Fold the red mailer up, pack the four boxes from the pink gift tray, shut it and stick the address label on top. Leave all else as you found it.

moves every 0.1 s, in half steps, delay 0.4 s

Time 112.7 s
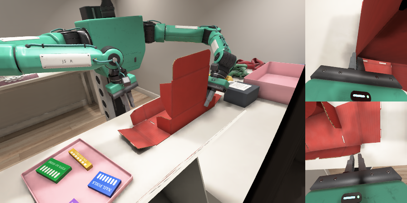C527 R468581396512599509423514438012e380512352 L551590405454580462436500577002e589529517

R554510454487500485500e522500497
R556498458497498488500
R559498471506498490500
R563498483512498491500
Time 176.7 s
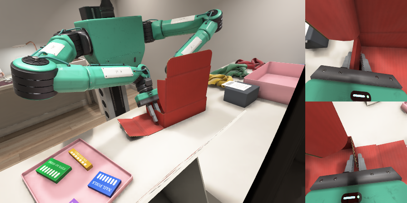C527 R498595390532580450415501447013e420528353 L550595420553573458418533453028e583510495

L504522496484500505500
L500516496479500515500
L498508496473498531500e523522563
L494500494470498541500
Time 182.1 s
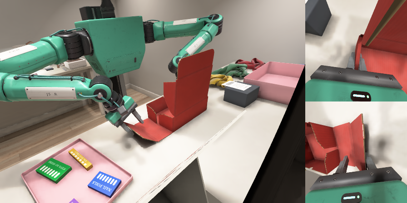C527 R477594380541590517436542436050e364527356 L549594420542577452425500434009e587515505

R500498502500500500460
R500498504500500500477
hold
R496500500 L506506502500498498500
hold
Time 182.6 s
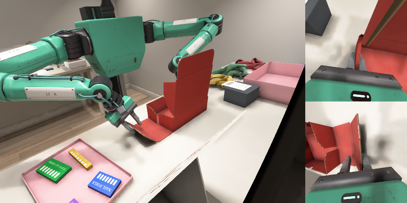C527 R477595380541590517436542436013e364527356 L549594420542577452425500434009e587515505

hold
hold
hold
R498492500494496504500
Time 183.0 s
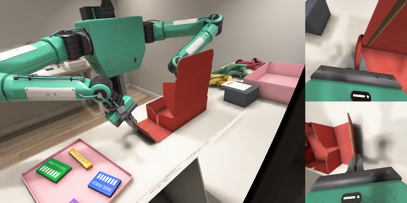C527 R477594380542589518435543438003e364528356 L549594419542577452425500434009e587515505

R500482502490498510500
R504468506483500515500
R509456512479500521500
R519448517475500525500
R527446525473502529500
R535450532471502529500
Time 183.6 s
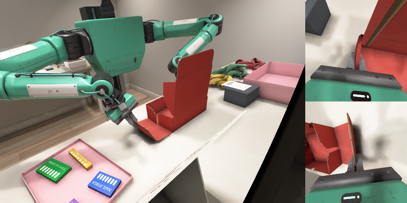C527 R477591381536592513432536436003e368526355 L549594419542577452425500434009e587515505

R538456536471502529500
R542464538473504527500e642454502
R542472538475504525500e638460512
R531480529479504517500
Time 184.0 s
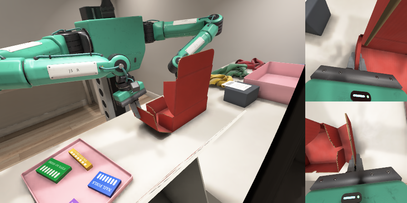C527 R482581385516599495425509434002e389519350 L549594419542577452425500434009e587515505

R515490515490502508500
hold
hold
R500496502498502498540
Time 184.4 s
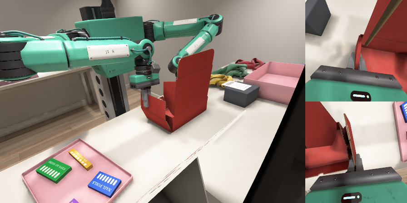C527 R490576391497598479425484436002e415511352 L549594419541577452424499434009e587515505

R500496502496502498540
R500498502498500498539
hold
hold
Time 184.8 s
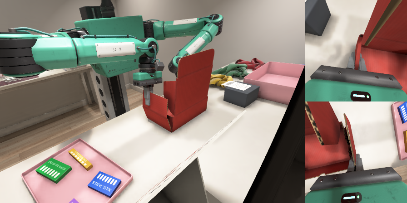C527 R490576392496598478425483437011e417511352 L549594419541577452425499434009e587515505

hold
R500494500
R496468498504500494500
R490444492511498486500
